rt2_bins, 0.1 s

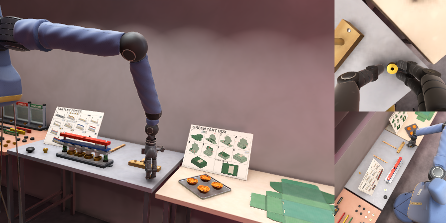R 356 -828 826, 0 0 -100, -86 -51 0, 29, tips 0 -26 175, 15 25 177, -15 25 177. Base. Camera -900 -1172 1419, 96 20 -17, 22 -97 7

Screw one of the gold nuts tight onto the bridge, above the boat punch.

0 128 128 128 128 128 128 192 128 128 128 128 128 128 128 128 128 128 128 128
